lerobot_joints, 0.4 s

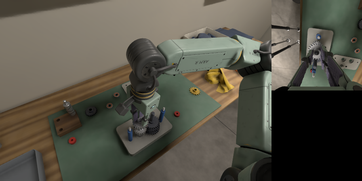R joints 57 113 -64 124 -56 97 -21, 550 80 1007, 0 0 -100, 99 10 0, 22. Torso joints 618. Base. Camera 369 227 1421, 54 -37 -75, -55 -83 1
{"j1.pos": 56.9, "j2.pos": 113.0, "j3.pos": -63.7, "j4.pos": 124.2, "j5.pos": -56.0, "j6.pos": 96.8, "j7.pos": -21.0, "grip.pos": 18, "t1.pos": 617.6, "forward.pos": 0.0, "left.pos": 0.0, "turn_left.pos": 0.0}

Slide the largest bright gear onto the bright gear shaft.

{"j1.pos": 57.1, "j2.pos": 112.0, "j3.pos": -65.2, "j4.pos": 125.7, "j5.pos": -57.5, "j6.pos": 95.6, "j7.pos": -20.8, "grip.pos": 10, "t1.pos": 617.6, "forward.pos": -0.2, "left.pos": -0.2, "turn_left.pos": 0.0}
